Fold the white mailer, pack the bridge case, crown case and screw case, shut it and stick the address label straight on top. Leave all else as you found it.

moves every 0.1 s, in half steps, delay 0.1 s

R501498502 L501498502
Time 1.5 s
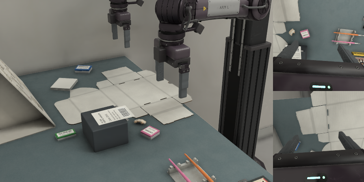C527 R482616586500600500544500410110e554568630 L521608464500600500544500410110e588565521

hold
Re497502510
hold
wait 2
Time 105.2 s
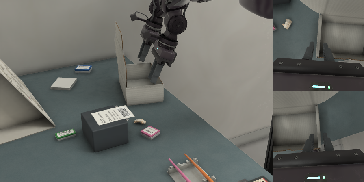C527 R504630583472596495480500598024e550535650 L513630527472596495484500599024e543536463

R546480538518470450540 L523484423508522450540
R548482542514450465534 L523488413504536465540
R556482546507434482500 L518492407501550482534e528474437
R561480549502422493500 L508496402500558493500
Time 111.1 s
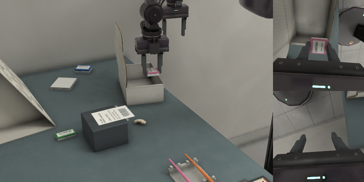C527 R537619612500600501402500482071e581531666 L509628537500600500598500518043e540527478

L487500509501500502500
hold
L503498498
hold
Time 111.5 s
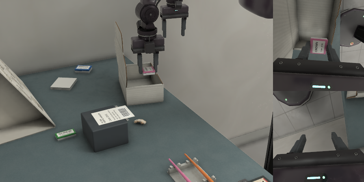C527 R537619612500600501402500482071e581531666 L507628539500600500598500518043e540528480

hold
hold
hold
L502500496
hold
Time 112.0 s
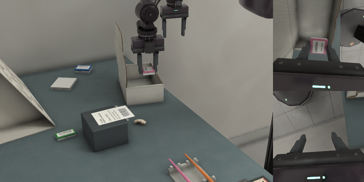C527 R537619612500600501402500482071e581531666 L507629539500600500598500518043e540528480

hold
L502498499
hold
L499506498
L492522499500502500500
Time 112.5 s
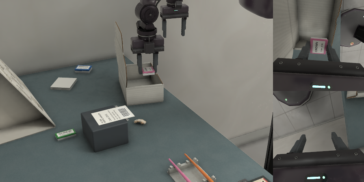C527 R537619612500600501402500482071e581531666 L507629539500600500598500518043e540528480

L486550498
L489578498
L492588499
L499578498
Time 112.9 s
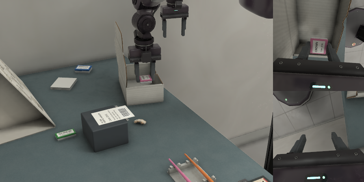C527 R537619612500600501402500482071e581531666 L504642539501600500598499517043e540538486

L503556498
L503532498
L502514499501500502511
hold
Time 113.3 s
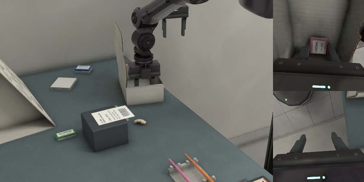C527 R537619612500600501402500482071e581531666 L504653539500600500599500517043e541543488

hold
hold
hold
hold
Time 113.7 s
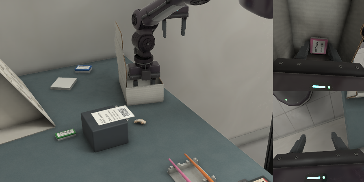C527 R537619612500600501402500482071e581531666 L503653539500600500598500517054e541543488

L492494496496500515500
L474486492492500540500
L481466494493500535500e498484474
L513440500502500499500
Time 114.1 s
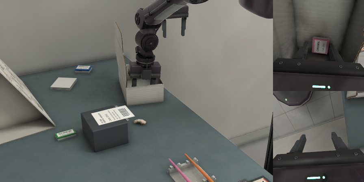C527 R537619612500600501402500482071e581531666 L500651538482598497597518517054e541541484

L530422500505500476500
L528412494504500475500e497446485
L537420485503500480516e497448475
L557438476502500486500
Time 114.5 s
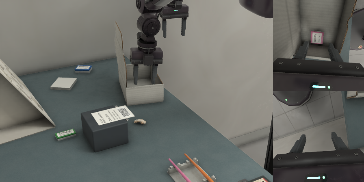C527 R537619612500600501402500482071e581531666 L505635537495600499598505517054e540530478

L575460464501500492500
L590478456
L597488453
L600492454
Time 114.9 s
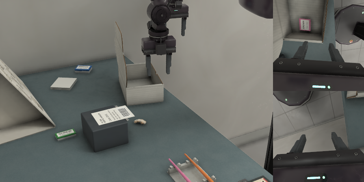C527 R537619612500600501402500482071e581531666 L522627529499600500598501517070e542526463

L600488454
L598480455
L591472458
L579470462
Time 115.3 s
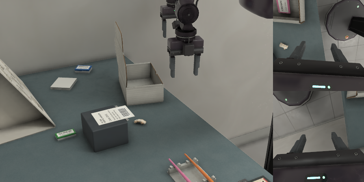C527 R537619612500600501402500482071e582531666 L543624519499600500598500517070e547525451

L562474469
L542482479e511484484
L523490491
L510496497
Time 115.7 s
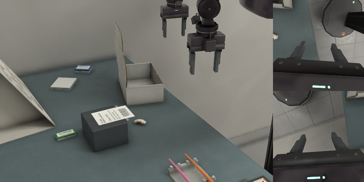C527 R537619612500600501402500482071e582531666 L554619514499600500598500517070e550522446

L503498498
hold
hold
hold
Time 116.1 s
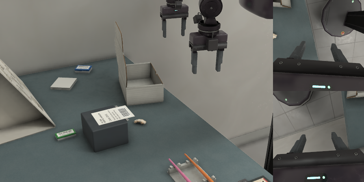C527 R537619612500600501402500482071e582531666 L555618513500600500598500517070e550521446

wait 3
B502501498
B510504494
B521508488
R498498497 B531512481
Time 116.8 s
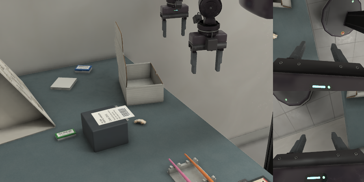C527 R537619612499600501401500483071e579531665 L553618513500600500599500516070e544522445

B539516476
B544518473
B547518471
B547517471
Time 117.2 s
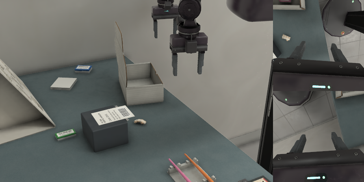C527 R524619609500600501400500491071e572531658 L533619509500600500600500509070e519522442

B544516473
B538515476
B530512481
B521508487
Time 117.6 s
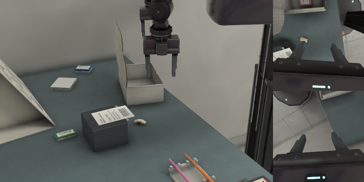C527 R513619608500600501400500499071e566531653 L513619507500600500600500501070e496521442

B511504493
hold
hold
hold
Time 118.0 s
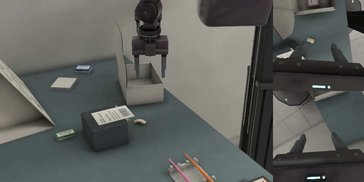C527 R511619607500600501400500500071e565531653 L509618507500600500600500499070e492521442

hold
hold
hold
hold
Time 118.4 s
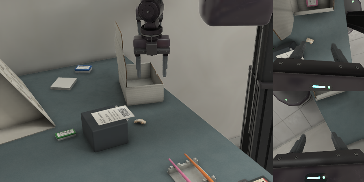C527 R511619608500600501400500500071e564531653 L509618507500600500600500499070e492522442

hold
R502498499500500500519 L506500498500498500493
R488504497 L513502498500492500500
R468510497500502500500 L522506496500482500500
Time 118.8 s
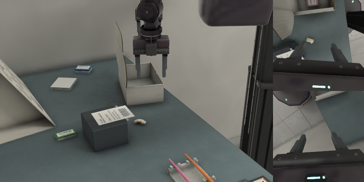C527 R510619608500600501400500500071e563531653 L510619507500600500600500500070e492522442

R440518497500504500500 L520514493500466500500
R416524497498504501500 L509522486500452500500
R399526498498506501500 L477524475500440500500
R390524496500506500500 L443524467500432500500
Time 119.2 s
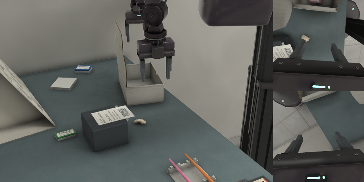C527 R495624608500600500400500503090e547531650 L512622505500600500596500529064e492526439

R384516494501506502500e398498459 L419522461501430502493
R382508495501506502500 L405516458501430502500
R382500498500506503500 L399508458500430500495
R386504497500506503500 L398504459500428500500e512500479
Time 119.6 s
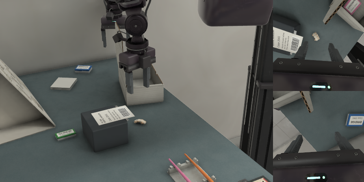C527 R469627607501600500400501508090e526532640 L493627497500600500567500574051e497529429

R393518500501506502500 L396500460500428500500
R403534500501506502500 L395500458501430502500
R420552499501506502500 L398504459500432503500
R439562498 L403510460498432501500
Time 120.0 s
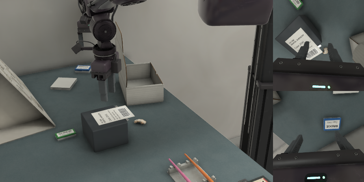C527 R446633608500600500401500513090e510536625 L469627489500600500518500598051e498530427

R460552500501502502500 L408524463500436500500
R478534501 L418540466500442500500
R494516502 L431552471500452503500
R501502502 L445556479500462503500
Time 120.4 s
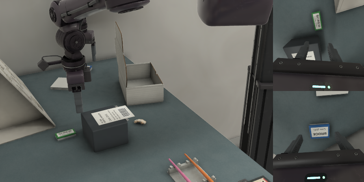C527 R437643607500600500401500514090e504541616 L449635481501600500471500596051e495536433

L464544485500474500500
L480528493501484502500
L492514496500492503500
R504498499
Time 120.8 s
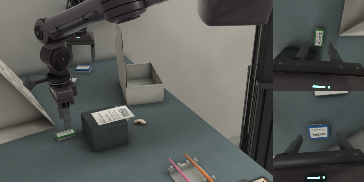C527 R437643608500600500401500514090e504541616 L441643478500600500454500589051e494541437

hold
hold
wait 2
L503498500
R506498501
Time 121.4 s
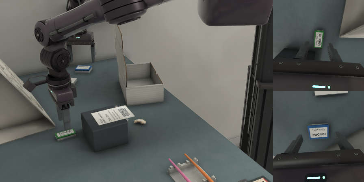C527 R437643608500600500401500514090e504541616 L441644478500600500454500589051e494541437

hold
hold
hold
R503508498500502500500 L502510499
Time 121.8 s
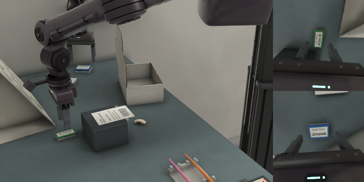C527 R437643608500600500401500514090e505541616 L441643478500600500454500589051e494541437

R502522496 L500522497500502500500
R503536498500502500500 L502536496
R502542499500502500493 L503544498502502499493
R503536498 L502536499
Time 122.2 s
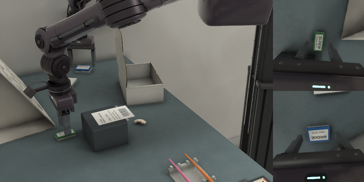C527 R437651608500600500401500516090e503546612 L441651478500600500455500589051e494545440

R503522498 L503522498
R504508499 L503508498
L504502499
R504498499500500500492 L503498500498500501494
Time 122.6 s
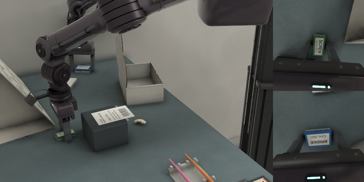C527 R437654607500600500401500516083e503548610 L441654478500600500455500590044e494547441

hold
R504498499500500500493 L502498499500500500493
hold
R506496498500500500493 L504498499500500500493
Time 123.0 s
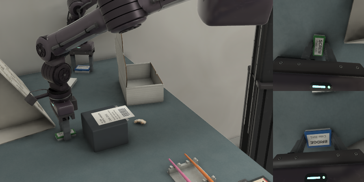C527 R437654608500600500401500516068e503548610 L441654478500600500455500590031e494547441

hold
hold
hold
R504498499500500500493 L502498499500500500493
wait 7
R504490499 L504484499
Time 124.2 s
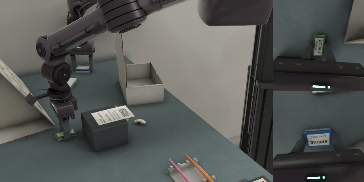C527 R437654607500600500401500516066e503548610 L441654478500600500456500590029e494546441

R507484500 L504466499e498478494
R507476500 L502438499e497464490
R507466500 L506416501e501458482
R512456499 L519410506500508500500e505456476
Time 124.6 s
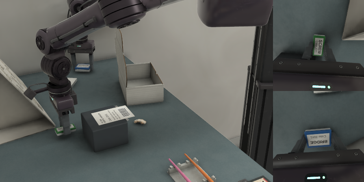C527 R437651608500600500401500516066e504545614 L441644478500600500455500590029e494539437

R517450500500498500500 L538418511500518500500e508456474
R521442502500496500500 L563438521500530500500
R527438503 L585462531499542498500
R532442503500496500500 L600480538500550497500
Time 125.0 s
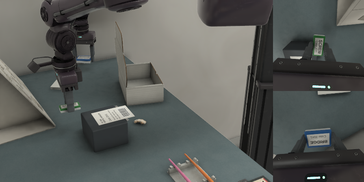C527 R440640608500600500401500514066e508538622 L451629481500600500472500596029e497531429

R538450504500494500500 L608490542502554499500
R545460504500492500500 L611496542500554500500
R552468504499492498500e528466531 L611498542500554500500
R559478506499492498500 L611498542500556500500e491496512
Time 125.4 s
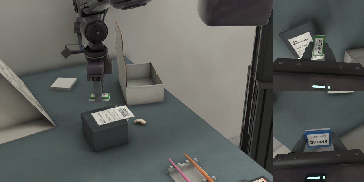C527 R449629609500600500400500509066e516531631 L475627490500600500512500599029e498530427

R562486506500490500500 L612498541502556499500e487496522
R566492506500490500500 L611500542500554497500
R569496506500490500500 L608500542500554500500
R569498506500488500500 L603498546500556500500e470494564
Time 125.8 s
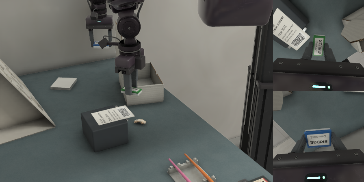C527 R463627610500600500400500502066e526529640 L499627500500600500552500585029e495531433

R569496506499488498500 L592500551500556500500e467482587
R568494507499490498500 L562500564500554500500e469488600
R570492508500490500500 L530500577500554497500e478498598
R568486507502490499500 L496498595502554499500
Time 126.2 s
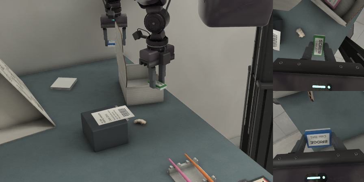C527 R478626612500600499400500493066e539529647 L515627513500600500583501556029e488528454

R565484504502490499500 L474500603502550499500
R557480503500490500500 L465500608500542500500
R552480504500492500500 L464500606501532502500
R544480502500494500500 L468502601503518500500
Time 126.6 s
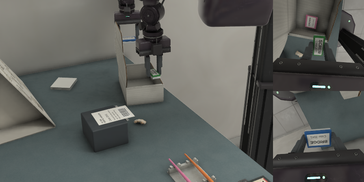C527 R491623613500600500401500486066e551530651 L510627536500600499597500524029e488528476

R534482502500496500500 L473502587503508500500
R522486499500496500500 L480502560
R515490497 L487502537
R508494497 L493500515
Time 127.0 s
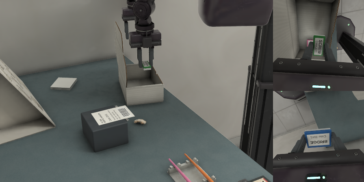C527 R497620614500600500402499483066e556530652 L505628553500600500598500517029e491529488

hold
hold
hold
hold
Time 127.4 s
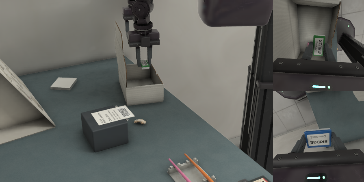C527 R498620614500600500402500483066e557530652 L504628554500600500598500518029e491529488

hold
R500500497
hold
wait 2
L496516498
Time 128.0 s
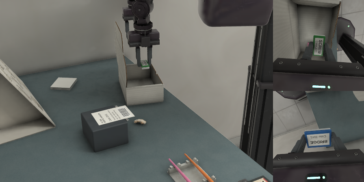C527 R497620614500600500402500483066e556530652 L504628554500600500598500518029e491529488

L488538497
L488568497
L490588497e509558518
L496584498e511568512
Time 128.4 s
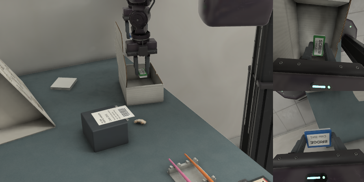C527 R497620614500600500402500483066e556530652 L501642554501600500598500518029e492537490

L499568498e512566506
L502544496e509548498
L503524498500500500511e507532500
L502510499
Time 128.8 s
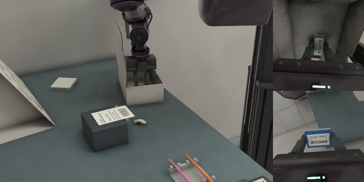C527 R497620614500600500402500483066e556530652 L501653554500600500598500518029e494548490

hold
hold
hold
hold
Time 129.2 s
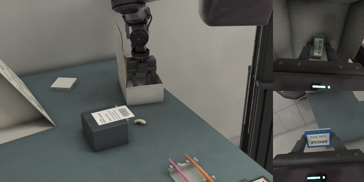C527 R497620614500600500402500483066e556530652 L501654554501600500598500518040e494549490

L502490496
L502456496
L502418496
L506404488
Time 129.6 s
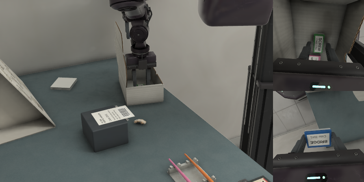C527 R497620614500600500402500483066e556530652 L501645554500600500598499517040e492544488

R502498496 L508408474498500501493
R504502482 L516426451e485440459
R506506461 L525448427e486448443
R509510431 L532470405e487468422
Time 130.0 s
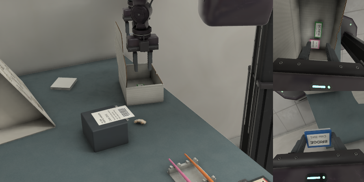C527 R498621610500600500402500483066e554529651 L504628544500600500598500517034e489532478

R509516404e425496479 L534480395500500500493e495476412
R511522387 L536478394500500500493e499458418
R513522379 L534466398e507450418
R516524377 L535458399e513458411
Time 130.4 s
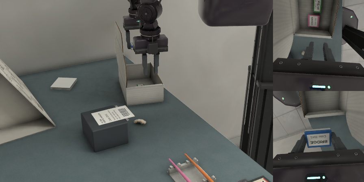C527 R499625586500600500402500483066e534529645 L511623521499600500598501518026e488524459

R513528386 L534450405e521462407
R498562427 L530450413499500498500e529464411
R484598472 L526456424
R488602497 L518468447
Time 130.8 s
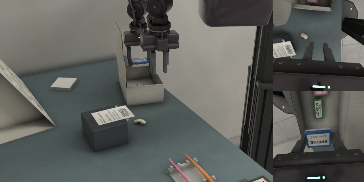C527 R499639570500600500402500483066e517536633 L517612502500600501598500518026e494516439

R495586504500500500500 L515480469
R499558506 L508490487
R501532504500500500511
R501512502 L502500499
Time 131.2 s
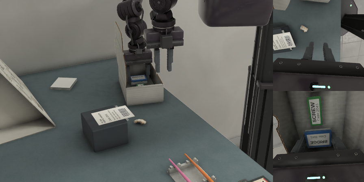C527 R498653570501600500402501483066e515543630 L518610498500600500598500518026e496514434

hold
hold
R499496498499498506500
R484490495495498526500
